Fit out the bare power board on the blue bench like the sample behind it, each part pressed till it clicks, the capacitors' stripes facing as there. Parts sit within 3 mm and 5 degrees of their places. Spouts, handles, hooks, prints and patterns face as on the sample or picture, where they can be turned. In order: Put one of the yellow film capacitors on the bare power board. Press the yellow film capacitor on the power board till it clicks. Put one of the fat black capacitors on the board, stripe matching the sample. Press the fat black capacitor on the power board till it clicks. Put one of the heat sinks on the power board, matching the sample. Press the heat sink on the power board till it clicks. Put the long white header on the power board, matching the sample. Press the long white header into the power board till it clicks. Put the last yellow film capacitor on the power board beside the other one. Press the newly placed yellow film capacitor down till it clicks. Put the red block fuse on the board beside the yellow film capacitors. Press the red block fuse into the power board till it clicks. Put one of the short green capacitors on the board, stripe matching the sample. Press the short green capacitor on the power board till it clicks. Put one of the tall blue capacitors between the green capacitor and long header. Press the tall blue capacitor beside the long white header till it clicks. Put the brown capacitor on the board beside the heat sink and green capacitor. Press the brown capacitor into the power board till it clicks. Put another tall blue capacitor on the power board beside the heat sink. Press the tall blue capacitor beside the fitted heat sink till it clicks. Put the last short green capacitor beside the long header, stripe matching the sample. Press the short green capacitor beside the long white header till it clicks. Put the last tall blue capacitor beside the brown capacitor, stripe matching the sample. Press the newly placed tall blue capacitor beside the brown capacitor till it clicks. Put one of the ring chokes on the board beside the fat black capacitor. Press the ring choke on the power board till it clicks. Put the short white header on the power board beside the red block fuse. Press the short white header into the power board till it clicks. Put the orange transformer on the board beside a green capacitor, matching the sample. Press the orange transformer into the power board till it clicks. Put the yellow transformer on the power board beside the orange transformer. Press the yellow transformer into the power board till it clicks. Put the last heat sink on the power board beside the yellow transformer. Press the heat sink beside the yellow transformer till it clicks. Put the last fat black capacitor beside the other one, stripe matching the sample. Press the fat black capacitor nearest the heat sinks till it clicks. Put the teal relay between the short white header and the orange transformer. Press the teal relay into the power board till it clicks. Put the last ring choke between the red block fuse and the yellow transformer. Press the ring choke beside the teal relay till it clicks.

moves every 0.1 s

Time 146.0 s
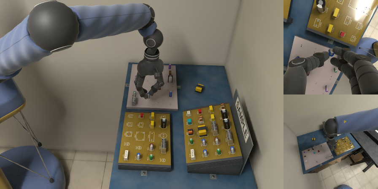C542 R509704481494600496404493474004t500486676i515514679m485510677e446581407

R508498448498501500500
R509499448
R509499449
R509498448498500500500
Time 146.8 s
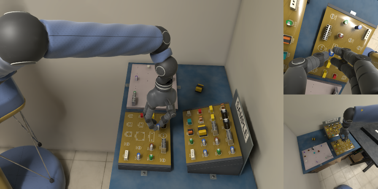C542 R517705436493600495403492476004t500486676i515514679m485510677e431581392

R509500449499500500500
R508504452
R506509457498500500500
R504516470
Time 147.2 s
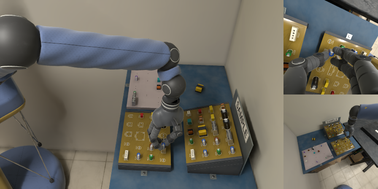C542 R521707418492600494403491476004t500486676i515514679m485510677e429581389

R502521484
R500521494
R499516499
R498508501
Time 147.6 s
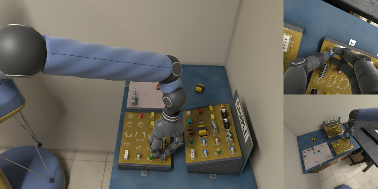C542 R522717413492599493403491476004t500486676i515514679m485510677e431586387

R498502501
R498499500500501500500
hold
hold
hold
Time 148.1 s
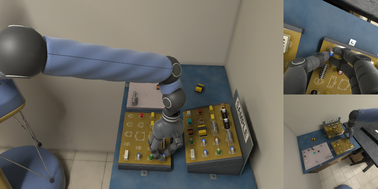C542 R522718413492599493403490477004t500486676i515514679m485510677e431586387

R499499500500499500500
R499501500
R499502500499499500500
R499503500
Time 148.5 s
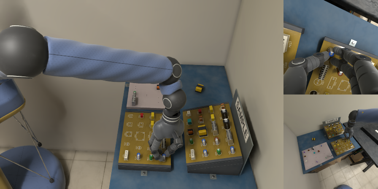C542 R522718413492599493403490476004t500486676i515514679m485510677e432587387

R498501500500495500500
R498500500500490500500
hold
R498498500500498499500
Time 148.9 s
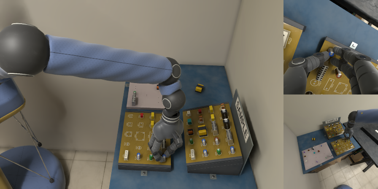C542 R522719413492599492406490467004t500486676i515514679m485510677e432586388

hold
hold
Rt500501500i500497499
Ri500499500
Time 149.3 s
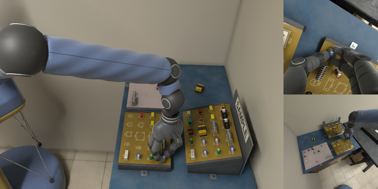C542 R522719413493599492406491467004t500485676i515514679m485510677e432586387

Rt500499500i500501500m500501500
Rt500498500i500502500m500503500
Rt500496500i500504500m500504500
hold
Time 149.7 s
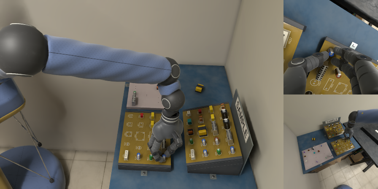C542 R522719413493599492406491467007t500484677i515515679m485511677e432586387

Rt500499500m500504501
Rm500504501
Rt500499500i500500499
R499493500t500499500
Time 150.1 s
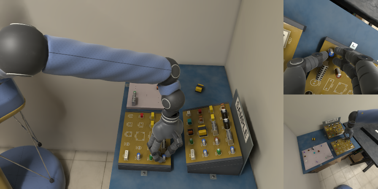C542 R522719413493599492406491467013t500482677i515518679m485516678e432586387

R498487500
R497483500502500500500
R497483499503500501500
R498489498
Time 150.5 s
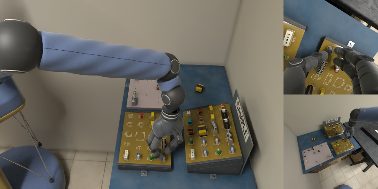C542 R521713413492600494406491467014t500481677i515518678m485517678e429583388

R499496500501500500500
hold
hold
R492498495501500500500
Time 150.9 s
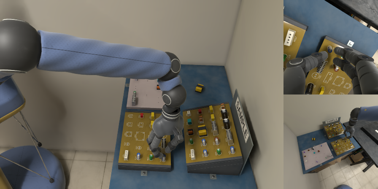C542 R521713413492600495406491466014t500481677i515518678m485517678e429583387

R487499490502500500500
R489499491502500500500
R494500495
R497502499
